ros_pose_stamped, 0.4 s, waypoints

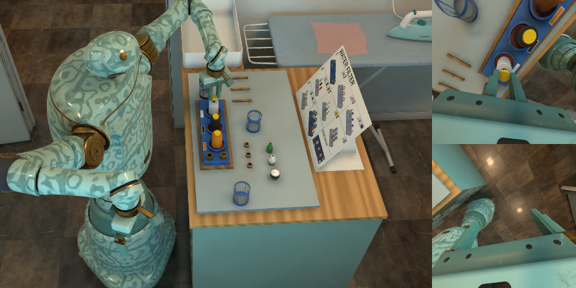R 306 -456 1232, 1 0 -100, 0 -100 0, 110. L 315 310 1023, -1 -1 -100, -76 -65 1, 23. Base. Camera 673 -1069 2427, -15 62 -77, 96 27 3
right_pose: {position: {x: 0.3060, y: -0.4558, z: 1.2321}, orientation: {x: 1.000, y: 0.000, z: 0.003, w: 0.002}}
right_gripper: {position: 0.1100}
left_pose: {position: {x: 0.3150, y: 0.3100, z: 1.0226}, orientation: {x: 0.907, y: -0.420, z: -0.002, w: 0.004}}
left_gripper: {position: 0.0225}
base: {forward: 0.0000, left: 0.0000, turn_left: 0.000}

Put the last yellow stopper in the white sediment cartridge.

left_pose: {position: {x: 0.3146, y: 0.3102, z: 1.0135}, orientation: {x: 0.907, y: -0.420, z: -0.002, w: 0.004}}
left_gripper: {position: 0.0197}
base: {forward: 0.0000, left: -0.0001, turn_left: 0.000}
